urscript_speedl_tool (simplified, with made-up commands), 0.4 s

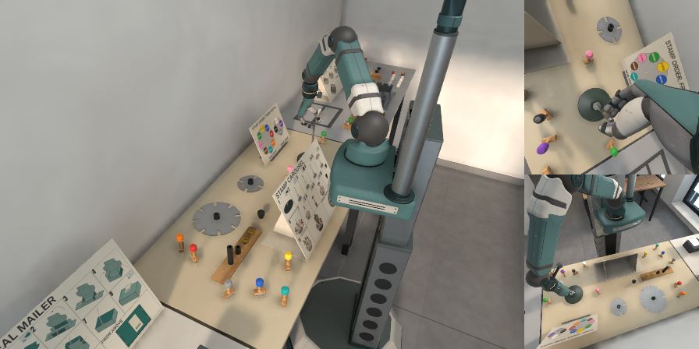R 254 919 1604, 60 80 2, -80 60 -2, 21, tips 16 29 124, 24 65 125, 6 65 125. Base. Camera 1139, 0 61 79, 100 -1 0

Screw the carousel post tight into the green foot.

speedl(in_tool([0.003, -0.002, 0.002, -0.01, -1.24, -1.67]), a=5)
rq_move(217)
set_thumb([-0.002, 0.012, 0.000])
set_index([0.000, -0.014, -0.002])
set_middle([-0.001, -0.012, 0.001])
set_base([0.000, 0.000, 0.000])
